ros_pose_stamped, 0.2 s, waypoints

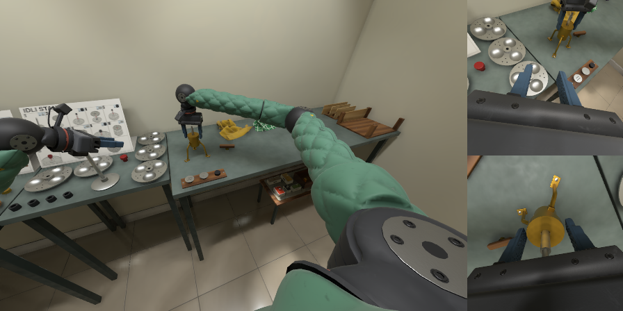R 853 -246 128, 0 -1 -100, 60 80 0, 68. L 758 63 240, 43 -72 -54, -86 -52 0, 43. Camera 138 -46 540, 67 -42 -61, -53 -85 1
right_pose: {position: {x: 0.8532, y: -0.2458, z: 0.1276}, orientation: {x: 0.315, y: 0.949, z: -0.002, w: 0.002}}
right_gripper: {position: 0.0681}
left_pose: {position: {x: 0.7579, y: 0.0635, z: 0.2397}, orientation: {x: 0.766, y: -0.431, z: 0.416, w: 0.234}}
left_gripper: {position: 0.0431}

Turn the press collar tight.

right_pose: {position: {x: 0.8527, y: -0.2451, z: 0.1279}, orientation: {x: 0.316, y: 0.949, z: -0.003, w: 0.002}}
right_gripper: {position: 0.0501}
